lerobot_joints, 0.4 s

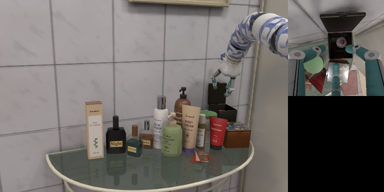R joints 44 14 -26 15 143 28 -64, 918 -349 980, 42 -9 -90, -63 -75 -21, 52, tips 0 -35 146, 29 16 147, -29 17 147. Torso joints 738. Camera -9 441 1238, 89 -38 -25, -39 -92 1
{"j1.pos": 43.6, "j2.pos": 13.7, "j3.pos": -26.5, "j4.pos": 14.5, "j5.pos": 142.6, "j6.pos": 27.7, "j7.pos": -64.3, "grip.pos": 36, "thumb_x.pos": 0.0, "thumb_y.pos": -34.7, "thumb_z.pos": 146.4, "index_x.pos": 28.8, "index_y.pos": 16.3, "index_z.pos": 146.8, "middle_x.pos": -29.0, "middle_y.pos": 17.0, "middle_z.pos": 146.8, "t1.pos": 738.4}

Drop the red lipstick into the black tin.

{"j1.pos": 41.5, "j2.pos": 12.7, "j3.pos": -28.4, "j4.pos": 17.7, "j5.pos": 137.1, "j6.pos": 30.5, "j7.pos": -69.9, "grip.pos": 49, "thumb_x.pos": 0.0, "thumb_y.pos": -42.8, "thumb_z.pos": 146.2, "index_x.pos": 37.1, "index_y.pos": 21.3, "index_z.pos": 146.6, "middle_x.pos": -37.3, "middle_y.pos": 22.0, "middle_z.pos": 146.6, "t1.pos": 738.4}
